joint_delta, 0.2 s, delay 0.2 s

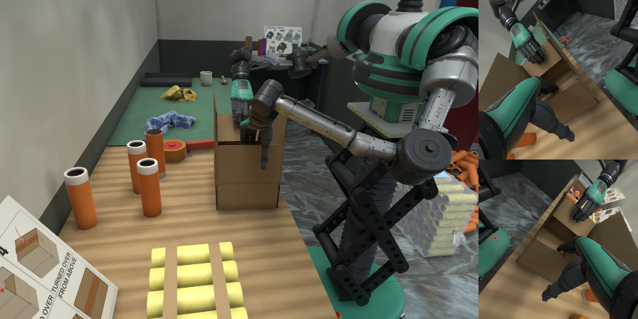R joints 40 45 -40 101 87 -79 -51, 436 -136 196, 0 0 -100, 3 100 0, 96, tips 15 -12 123, 21 96 127, 4 105 126, -12 107 122, -28 103 103. L joints 37 40 -33 99 84 -86 -55, 440 142 199, 0 -1 -100, 2 100 -1, 96, tips 15 12 123, 21 -101 126, 4 -103 125, -13 -107 122, -28 -102 103. Torso joints 364. Base. Camera 619 915 599, -14 -87 -47, -99 14 4

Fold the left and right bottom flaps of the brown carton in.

R553503525528532443554499t500500500i500502499m500500500r500500500l500501499 L557501520521532443553500t500500500i499498499m500498500r500501500l500498499 B500500500
